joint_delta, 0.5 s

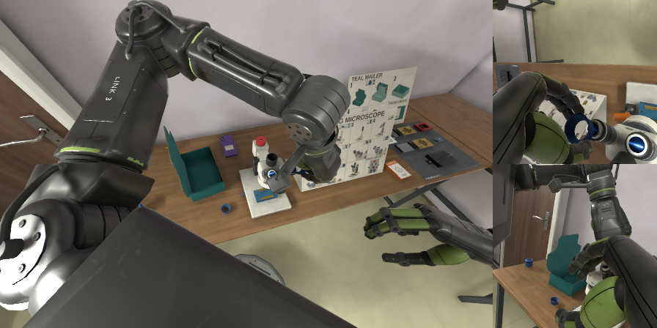R joints 1 57 6 127 133 -75 -31, 255 -165 332, -35 62 -70, 30 79 54, 46, tips 15 16 124, 24 77 126, 7 77 125, -10 40 66, -21 39 59. L joints 110 23 -93 125 83 -74 3, 364 16 325, 43 39 -82, -3 91 42, 31, tips 14 -22 124, 23 -68 125, 6 -69 125, -10 -43 56, -22 -42 51. Torso joints 463. Base. Head 26 53. Camera 88 30 664, 53 27 -80, 44 -90 0

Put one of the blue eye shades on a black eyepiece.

R499500501500500500499501t500500500i500501500m500501500r500500500l500500500 L485505487505477509504485t502488498i500506499m500505499r500500500l501501501 B500500500 E499500
